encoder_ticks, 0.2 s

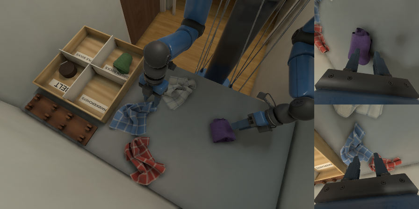R joints 9 -2 124 -1 -108 5, 442 -274 156, 24 -5 -97, 23 97 1, 39. L joints -1 -16 114 31 -82 27, 393 97 64, 25 -51 -82, -36 74 -57, 38. Torso joints 696. Base. Camera 660 -139 731, -33 -17 -93, -36 93 -4
2146,2024,3461,2038,819,2100,39,2034,1870,3340,2397,1117,2356,38,696,0,0,2048

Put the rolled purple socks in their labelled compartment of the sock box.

2146,2024,3461,2038,819,2100,39,2011,1890,3379,2344,1040,2395,38,696,0,0,2048
